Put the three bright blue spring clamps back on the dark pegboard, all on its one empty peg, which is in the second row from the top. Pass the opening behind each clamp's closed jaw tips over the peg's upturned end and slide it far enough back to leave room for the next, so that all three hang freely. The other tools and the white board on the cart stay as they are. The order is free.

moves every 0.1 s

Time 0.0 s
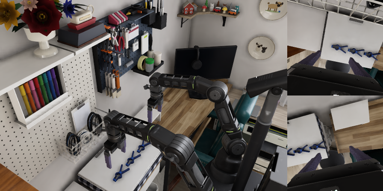C536 R515752541500600500553500585110e591678502 L462752458500600500554500584110e530678407

R501499499500500500460 L501499499
R498501496500497500460
R494505490500493500460
R491507486500488500500
R491508485500484500460
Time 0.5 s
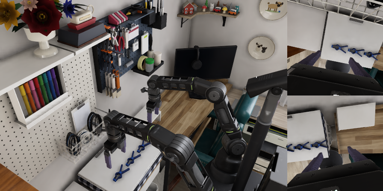C536 R512755537500600500541500591091e589678502 L462752457500600500553500585110e530678407

R491508485500482500464
R491508485500481501500
R491508486500481501500
R492509486500482500500
R491509486500482500500
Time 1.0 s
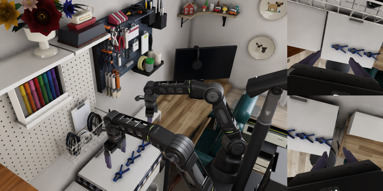C536 R507760529500600500507500600060e586679501 L462752457500600500553500585110e530678407

R491509486500481500500
R491509486500481500500
R492510486500482501500
R492510487500482501500
R492511487500481500500
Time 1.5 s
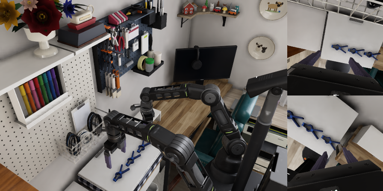C536 R501766522500600500471500596060e582681501 L462752457500600500553500585110e530678407

R492512487500481500500
R492512488500482501500
R493512489500482501500
R494513489500481500500
R494515490500481500500
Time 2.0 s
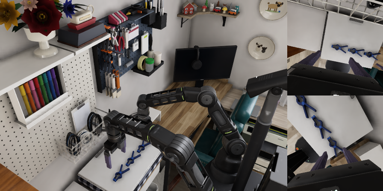C536 R497773516500600500438500579060e578684501 L462752457500600500553500585110e530677407

R495515490500482500500
R496516492500482500500
R497517494500482501500
R498518496500486501500
R499519498500490500500
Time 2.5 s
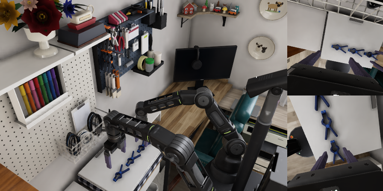C536 R494783512500600500417500556060e574687502 L462752457500600500553500584110e530677407

R501514499500495500500
hold
R501500500
hold
hold
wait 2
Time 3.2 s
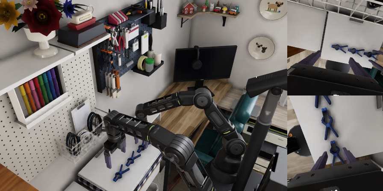C536 R494786512500600500416500554060e573688502 L462752457500600500553500585110e530678407

R502498499
hold
hold
R501500500
R501507500
R502514499500499500500
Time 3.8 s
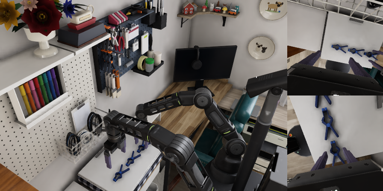C536 R495787512500600500416500554060e573688503 L462752457500600500553500585110e530678407

R502514499
R501510500
R501505500
hold
hold
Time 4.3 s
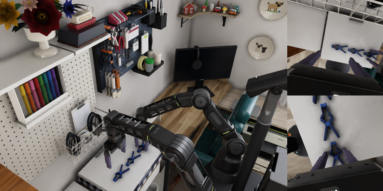C536 R495792512500600500415500553060e572689503 L462752457500600500553500585110e530677407

hold
R501499500500500500472
hold
hold
hold
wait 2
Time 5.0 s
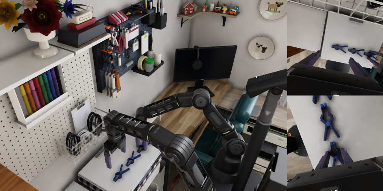C536 R495792512500600500415500553043e572689503 L462752457500600500553500585110e530678407

hold
hold
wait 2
R501486500500501502500
R500471500500503504500
R499461499498506508500
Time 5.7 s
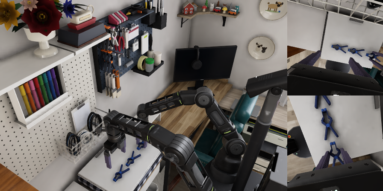C536 R494784512496600500417497556043e575687503 L462752457500600500553500584110e530677407

R498458499497509512500
R498456500496510514500
R498455500496510515500
R499456502496511515500
R499456501496511515500
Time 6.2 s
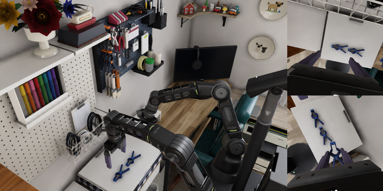C536 R493760513468595497434480572043e595676503 L462752457500600500553500585110e530678407

R498455502496511515500
R498454502496511515500
R499454502496511515500
R500455502497510515500
R499455503497510515500
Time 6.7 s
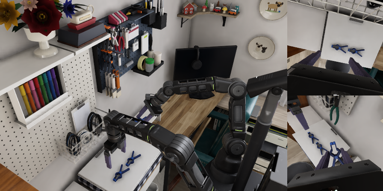C536 R492735514441581500458469585043e614672501 L462752457500600500553500584110e530678407

R499454503496511515500
R500454503496511515500
R500454503497511515500
R500453504497511515500
R500454504496511515500
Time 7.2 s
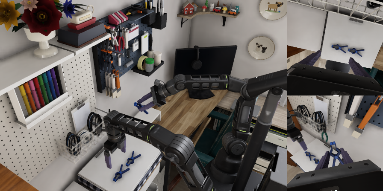C536 R491709516422562510486467593043e628672499 L462752457500600500553500585110e530678407

R500453504496511515500
R500453504497511515500
R500453504497511515500
R500454505497511516500
R499453506496511516500
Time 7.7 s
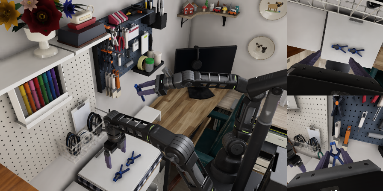C536 R491684519411538525515474595043e635672497 L462752457500600500553500585110e530678408

R499453506496511515500
R498453507497511515500
R496454507497511516500
R494455509496511516500
R492455511496511516500
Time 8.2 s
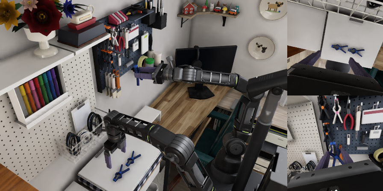C536 R488659524410515541540489591043e632671496 L462752457500600500553500585110e530678408

R488459514497511515500
R484465516498510514500
R481478516498507511500
R482489513499504506500
R490496507500502503500
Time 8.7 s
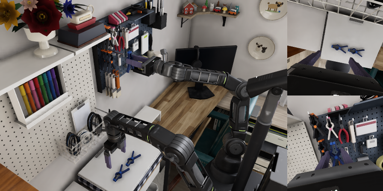C536 R479646532415501553553500585043e618671499 L462752457500600500553500585110e530678407

R498498501
hold
hold
R495500503
R489500507
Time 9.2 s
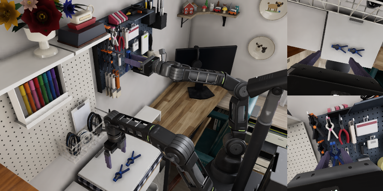C536 R477646533415500553553501585043e616671499 L462752457500600500553500585110e530678407

R486500508
R486499508
R486499508
R486499509
R487500509e484502499
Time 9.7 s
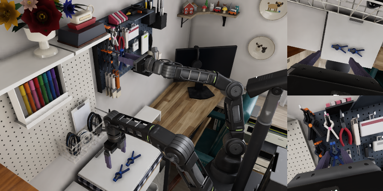C536 R468646539415500553553501585043e607672501 L462752457500600500553500584110e530678407

R487502509
R488504506
R489507508
R488505509
R486501509
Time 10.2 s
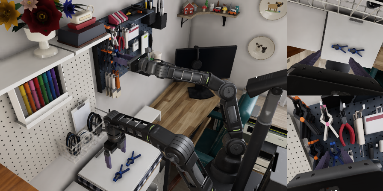C536 R461649543415500553553501585043e600674501 L462752457500600500553500585110e530678407

R486499508
R488499507
R492500505
R496501503
hold
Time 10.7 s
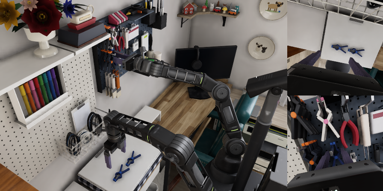C536 R455650547415500553553501585043e593677502 L462752457500600500553500585110e530678407

R501500500
hold
hold
R501500499500500500510
R501499499500500500507
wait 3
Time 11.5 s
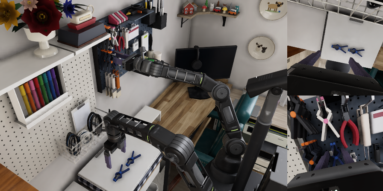C536 R455650547415500553553501585050e592677502 L462752457500600500553500585110e530678407

hold
hold
hold
R513500493
R525500485
R537497478
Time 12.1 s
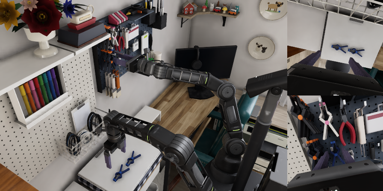C536 R462650542415500553553501585050e599674501 L462752457500600500553500584110e530678407

R542499474500500499500
R542504472501498496500
R539509471502494491500
R531518472502491488500
R523527473503490486500
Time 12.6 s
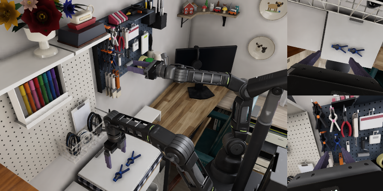C536 R482656527411509545544491589050e622671498 L462752457500600500553500585110e530678408

R515534474503490484500
R510538476503489484500
R506540478503489484500
R504541480503489485500
R501542480503489485500
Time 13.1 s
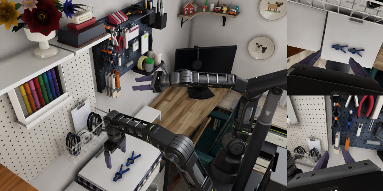C536 R485678515410533528520476595050e630671497 L462752457500600500553500585110e530678408

R500542482504489485500
R499542483504489484500
R498542484503489485500
R497542484503489485500
R497542485504489485510
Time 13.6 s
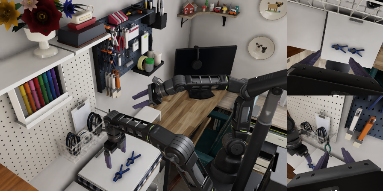C536 R484701506419557513492468594050e624671498 L462752457500600500553500585110e530678407

R496542486504489485500
R497542487503489485500
R497542487503490485500
R497542486504490485500
R497541486504489486500
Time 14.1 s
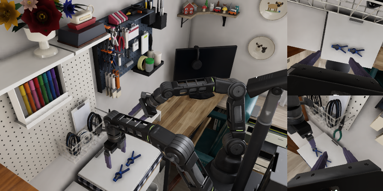C536 R481725499437577502464468587060e611672500 L462752457500600500553500585110e530678407

R497541487503489486500
R497541488503489485500
R497541488504490485500
R498541488504490486500
R499540488503489486500
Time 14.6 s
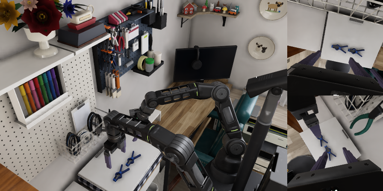C536 R479749492461592497439476575060e592677501 L462752457500600500553500585110e530678407

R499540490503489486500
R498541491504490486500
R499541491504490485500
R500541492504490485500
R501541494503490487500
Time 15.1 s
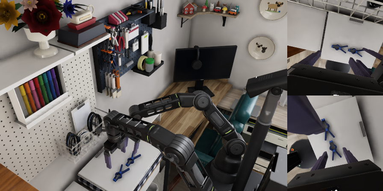C536 R478772488489599498420493560060e570689499 L462752457500600500553500585110e530677407

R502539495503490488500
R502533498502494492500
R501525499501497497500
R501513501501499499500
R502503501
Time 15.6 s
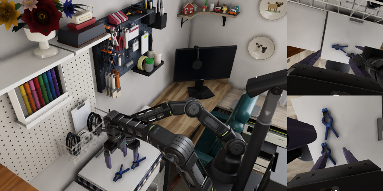C536 R478786487500600500415500553060e560698497 L462752457500600500553500585110e530677407

hold
hold
R514500491
R527501483
R528505482 L502499500
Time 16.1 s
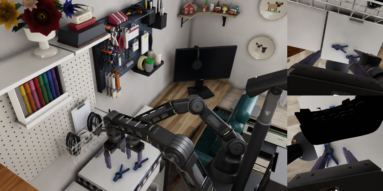C536 R485786482500600500415500553060e564694497 L462752457500600500553500585110e530678407

R522510486
R512513492
R504512498
R501508500
hold
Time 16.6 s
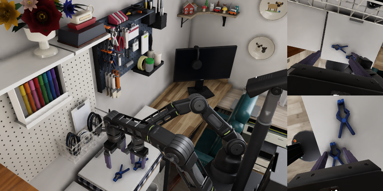C536 R489792479500600500415500553060e566692497 L462752457500600500553500585110e530678407

hold
hold
R501499500500499500472
hold
hold
hold
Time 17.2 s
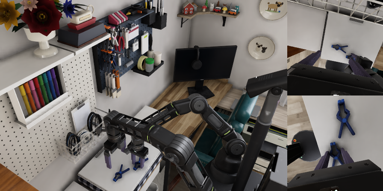C536 R489792479500600500415500552044e566692497 L462752457500600500553500585110e530678407

hold
hold
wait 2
R501486500499501502500
R501471500499503504500
R500461502498506508500
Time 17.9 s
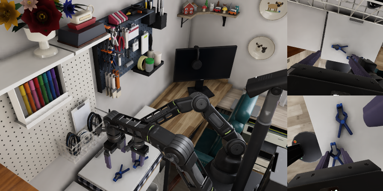C536 R489786480497600499416498554043e569689497 L462752457500600500553500585110e530678407

R499456504497509512500
R499453507497510514500
R500453509497511515500
R500454510496511515500
R500454511496511514500
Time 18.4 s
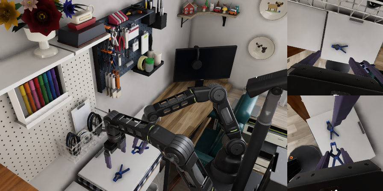C536 R488761484470595497431481570043e590677500 L462752457500600500553500585110e530678407

R500454512497511514500
R500454513497510515500
R501453514497510515500
R501453515496511515500
R501453515496511515500
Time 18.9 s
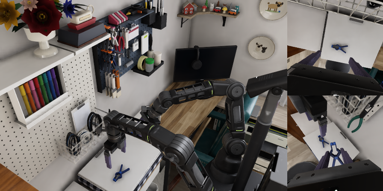C536 R488736491444583500454469584043e610672499 L462752457500600500553500584110e530678407

R502454515497511515500
R502454514497511515500
R502453515497511515500
R501453515497511515500
R502452515497511516500
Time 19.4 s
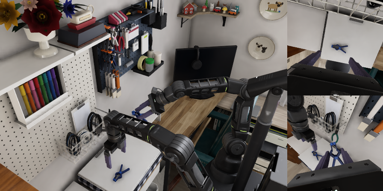C536 R489713499426566508480466592043e625671498 L462752457500600500553500585110e530678408

R502453516497511516500
R502453516497511515500
R502452516497511515500
R502453517497511515500
R501453518497511516500
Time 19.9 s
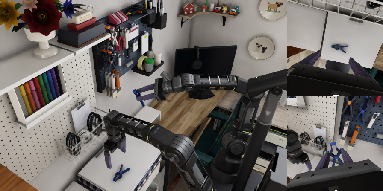C536 R489684509412541524512471595043e633672497 L462752458500600500553500585110e530678408

R499453519497511516500
R498454519497511515500
R497454520497511515500
R494456522497511516500
R491457523497511516500
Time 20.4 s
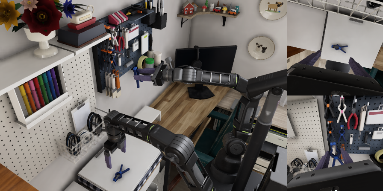C536 R487659520410517541538484591043e630671496 L462752458500600500553500585110e530678408

R485463525497511516500
R481470525497510515500
R479481520498507510500
R482491515500504505500
R490496508
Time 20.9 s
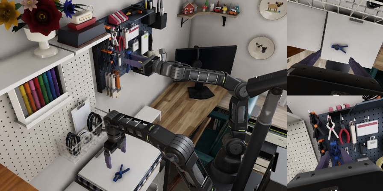C536 R477646533416501554554497584043e615671499 L462752458500600500553500585110e530678407

R498498502500500501500
hold
hold
R501500499
hold
hold
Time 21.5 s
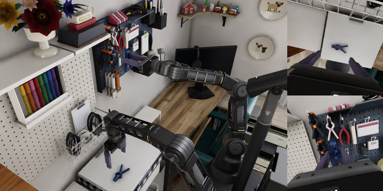C536 R476646533416501554554498584043e614671499 L462752457500600500553500585110e530678407

R501500498
hold
R501499499
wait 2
R496499503
R490499507
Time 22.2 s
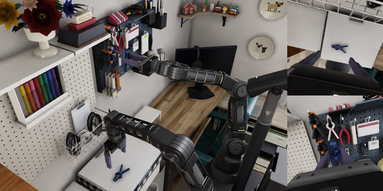C536 R475646534416501554554498584043e613671500 L462752457500600500553500585110e530678407

R486499509500500501500
R486499509
R486499509
R487500509
R487503509
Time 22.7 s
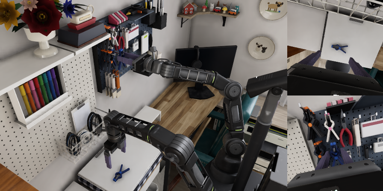C536 R467646539416501554554498584043e605673501 L462752458500600500553500584110e530678407

R488506508
R488506508
R489503508
R491502505
R495502503
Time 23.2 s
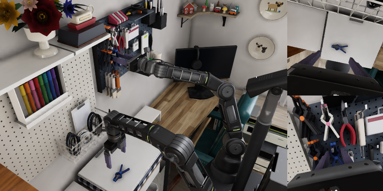C536 R460649544416500554554498584043e598675502 L462752458500600500553500585110e530678407

R499501501
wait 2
R502499499
R502499499500500500510
R502499499500500500507
hold
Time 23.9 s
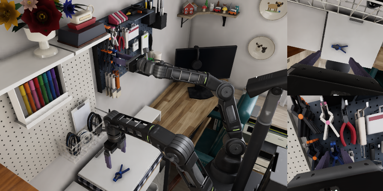C536 R459650544416500554554498584043e598675503 L462752457500600500553500585110e530678407

hold
R501499500
hold
hold
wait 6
R502498499
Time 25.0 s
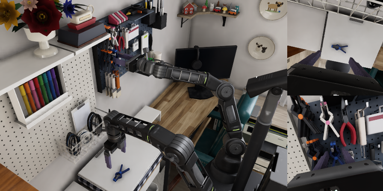C536 R459650544416500554554498584050e597675503 L462752457500600500553500585110e530678407

hold
hold
hold
R511499494 L501505501500495500460
R522500487 L501510502500490500460
R532499481 L502512502500486500460
